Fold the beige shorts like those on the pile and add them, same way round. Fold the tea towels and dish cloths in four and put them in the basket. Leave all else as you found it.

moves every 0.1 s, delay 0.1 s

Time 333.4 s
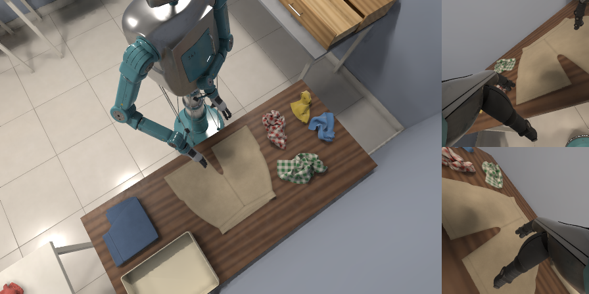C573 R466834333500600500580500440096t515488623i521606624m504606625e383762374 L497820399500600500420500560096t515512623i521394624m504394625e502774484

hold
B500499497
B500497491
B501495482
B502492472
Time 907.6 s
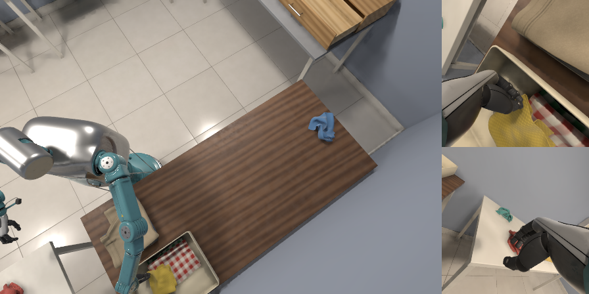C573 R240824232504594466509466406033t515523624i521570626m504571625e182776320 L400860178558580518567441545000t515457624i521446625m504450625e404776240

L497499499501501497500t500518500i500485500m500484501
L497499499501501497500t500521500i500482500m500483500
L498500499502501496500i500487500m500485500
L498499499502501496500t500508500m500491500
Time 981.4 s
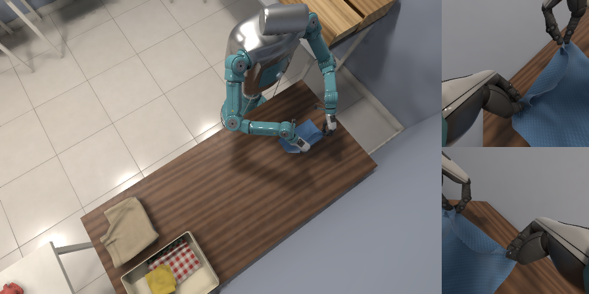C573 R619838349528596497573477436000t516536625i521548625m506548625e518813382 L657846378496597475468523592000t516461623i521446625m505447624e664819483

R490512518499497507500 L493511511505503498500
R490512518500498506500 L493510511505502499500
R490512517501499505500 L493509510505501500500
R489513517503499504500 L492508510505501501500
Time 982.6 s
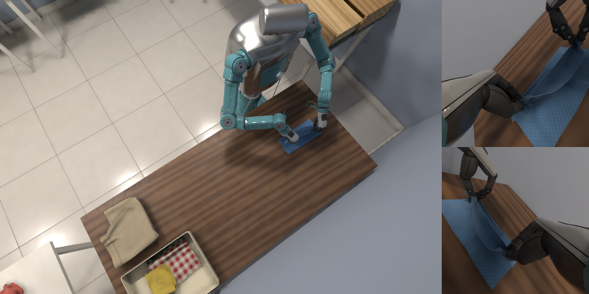C573 R606855370508600505579497439000t516536625i521548625m506548625e510817386 L649858391494600495473503596000t516461623i521447625m505447624e664821486

R497506504 L499503502
hold
hold
hold
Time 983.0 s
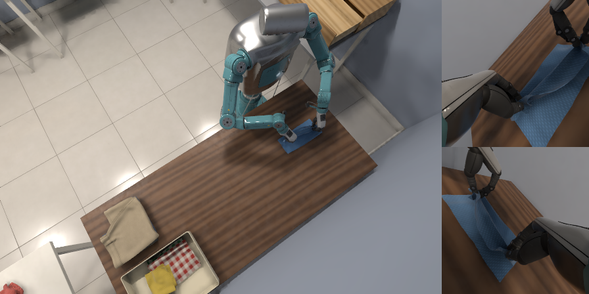C573 R605858372506600507579500439000t516536625i521548625m506548625e510818387 L648859392493600498473500596000t516461623i521447625m505447624e663821486

hold
hold
R501499499
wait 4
R500500499
R502497497 L501498498499500500500
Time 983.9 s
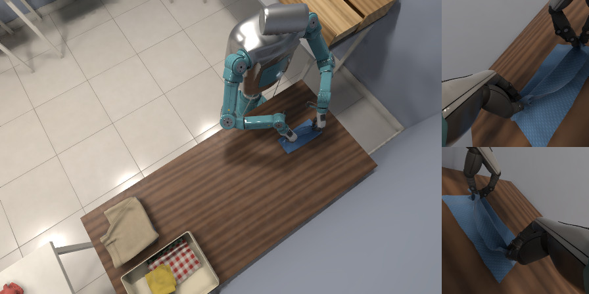C573 R605857372506600507579499439000t516536625i521548625m506548625e510818387 L648859392493600498472500596000t516461623i521447625m505447624e663821486

R504493493499500499500 L502495496498500499500
R507489489 L504492494498500499500
R508487487498500498500 L505491493497500499500
R510486486498500497500 L506491492497500499500
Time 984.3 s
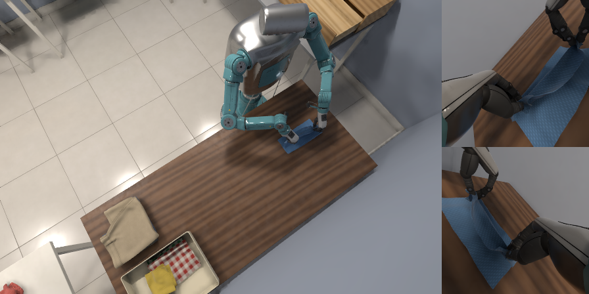C573 R606855369507600506579498439000t516536625i521548625m506548625e511817386 L649857390494600496473502596000t516461623i521447625m505447624e664820486

R510488485498500497500 L506492492497500499500
R510487485498500498500 L506492491497500500500
R509488485498500498500 L507492491497500500500
R510487485498500497500 L507492491497500499500
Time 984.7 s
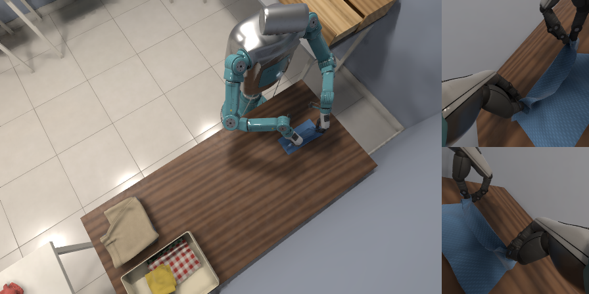C573 R611849362511599503579493439000t516536625i521548625m506548625e515815384 L652853386495599491473507596000t516461623i521447625m505447624e664819484

R510488484498501497500 L506492490496500499500
R510488484497500497500 L507493489496500499500
R511491484498500497500 L508495489497500499500
R512496482 L509497487498500499500
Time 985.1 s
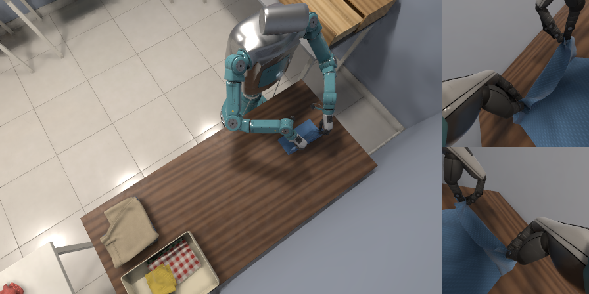C573 R616844355515599499578488439000t516536625i521548625m506547625e518813382 L655850381497599486473512595000t516461623i521446625m505447624e665818482

R513500481499500499500e513493495 L509499486
R509502486499500500500 L507501489
R503503495500500501500 L503502496
R495504508501500501500 L496502505501500500500
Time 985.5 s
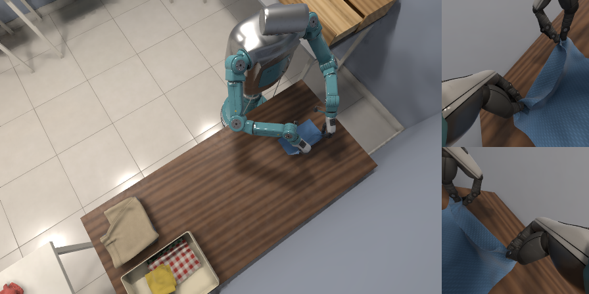C573 R620844349516599499578487439000t516536625i521548625m506547625e523810380 L658850377497599485473513595000t516461623i521446625m505447624e664816479

R489505517501500502500 L492503512502500501500
R487507519502501502500 L491505514503500501500
R488508518502500502500 L491505513503500501500
R489509517502500502500 L492506513503500501500
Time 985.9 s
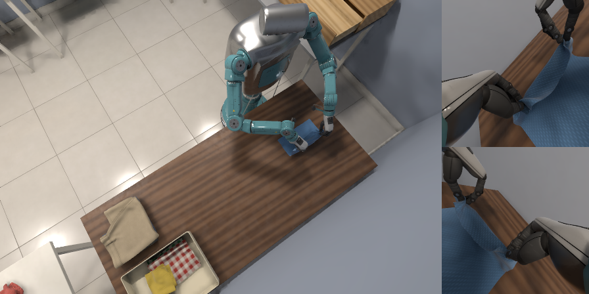C573 R616846355513599501578490439000t516536625i521548625m506547625e520812381 L655851381496599488473510596000t516461623i521446625m505447624e664817481

R489509516502500503500 L492507512503500501500
R489510516502500503500 L492507511503500501500
R489511516502500502500 L493508510503500501500
R490512515502500502500 L494507509503500500500
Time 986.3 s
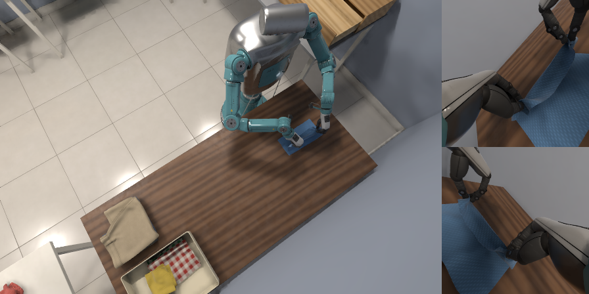C573 R611850362510599503579494439000t516536625i521548625m506547625e516814383 L652854386495600492473506596000t516461623i521447625m505447624e664819484

R490513514502500503500 L494508508503500500500
R491513514502500503500 L494508508503500501500e501500503
R491513514502500502500 L495508507503500501500
R493511511501500502500 L497506505
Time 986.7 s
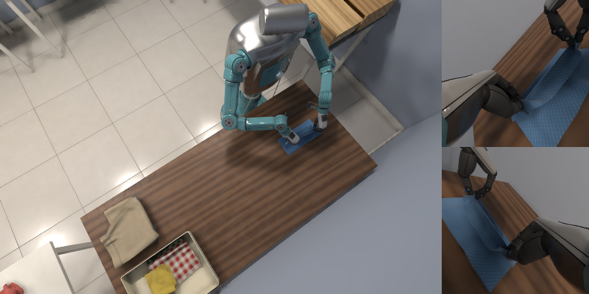C573 R607855368507600506579498438000t516536625i521548625m506547625e512817386 L650857390494600496472502596000t516461623i521447625m505447624e663820485

R495509508 L498505503501500501500
R498505504501500501500 L499503502
hold
L500500500
